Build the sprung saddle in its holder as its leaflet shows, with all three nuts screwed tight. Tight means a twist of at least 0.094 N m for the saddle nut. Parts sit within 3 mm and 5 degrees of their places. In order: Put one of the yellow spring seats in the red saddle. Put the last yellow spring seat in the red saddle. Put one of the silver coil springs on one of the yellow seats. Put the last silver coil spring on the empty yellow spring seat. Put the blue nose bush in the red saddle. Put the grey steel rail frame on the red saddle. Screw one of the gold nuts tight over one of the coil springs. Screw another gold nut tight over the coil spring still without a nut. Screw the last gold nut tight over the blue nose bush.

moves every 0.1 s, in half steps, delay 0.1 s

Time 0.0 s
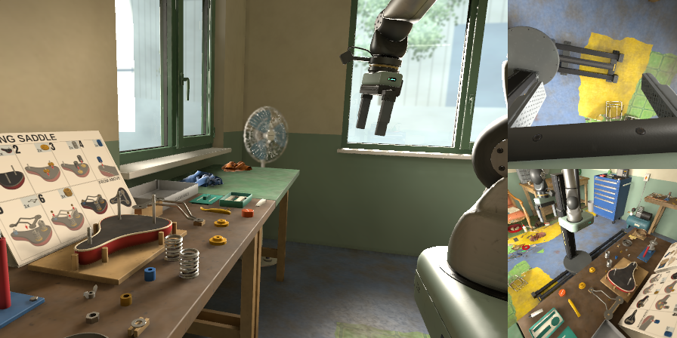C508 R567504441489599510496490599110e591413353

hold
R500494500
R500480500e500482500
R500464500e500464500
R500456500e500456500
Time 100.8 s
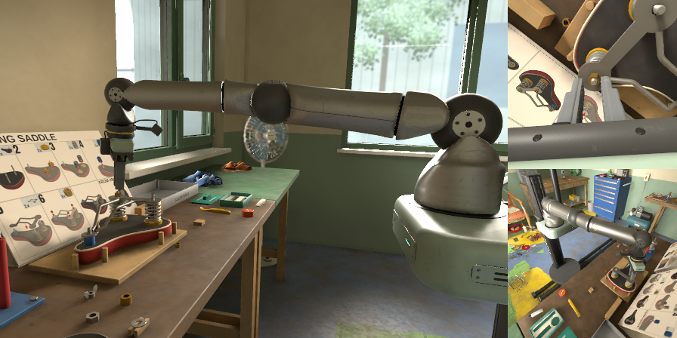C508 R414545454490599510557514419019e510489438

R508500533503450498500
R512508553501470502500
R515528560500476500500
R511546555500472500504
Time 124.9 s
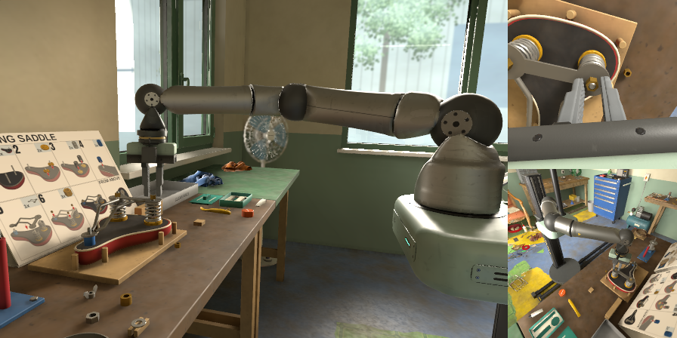C508 R438548448500600500598500520018e526487467

R499500498501394502500
R500500500501400502500e499510503
R500500500500410500500
R500504500500424500500
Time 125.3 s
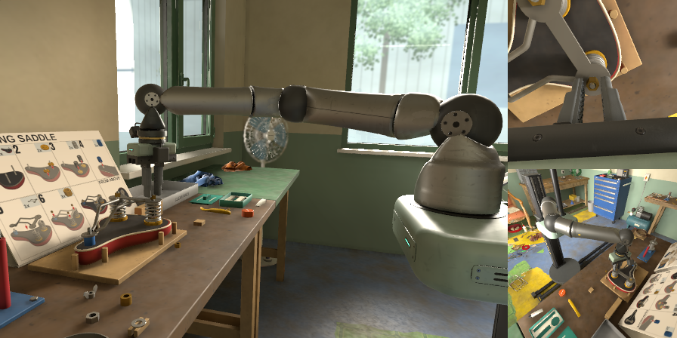C508 R438548448500600500554500584018e526488467

R500502500500456500500
R500500500500486500500
hold
R500500500500500500493
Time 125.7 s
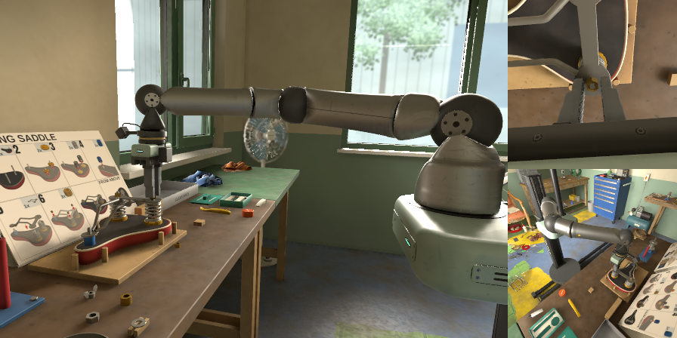C508 R438549448500600500521500598018e526488467

hold
hold
R500500500500500500496
hold
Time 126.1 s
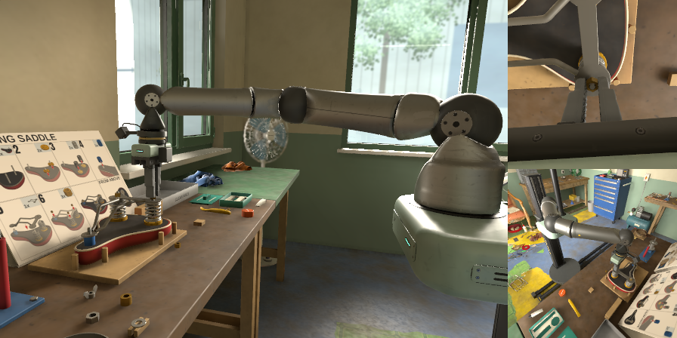C508 R438549448500600500521500598013e526488467

R500500500500500500496
R500500500500508500500
R500500500500546500500e497504499
R500500500500588500500
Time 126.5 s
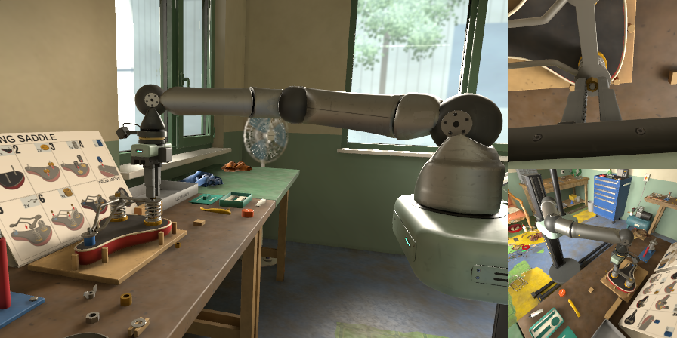C508 R438549448500600500528500596012e526488467

R500500500500606500500e503496501
R500500500500608500500
R500500500500610500500e499494498
R500500500500610500500
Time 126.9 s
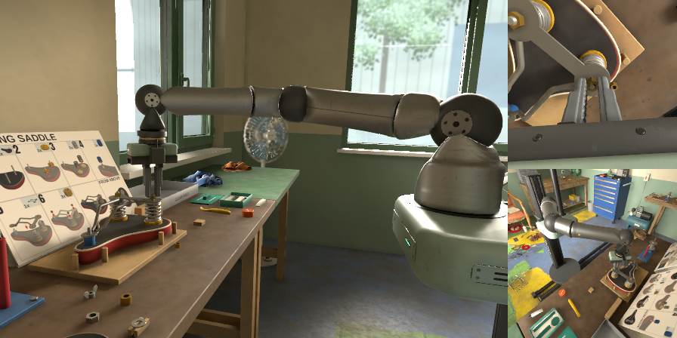C508 R438549448500600500588500548012e526488467

R500500500500610500500e499496498
R500500500500608500500
R500500500500608500500e499496498
R500500500500610500500
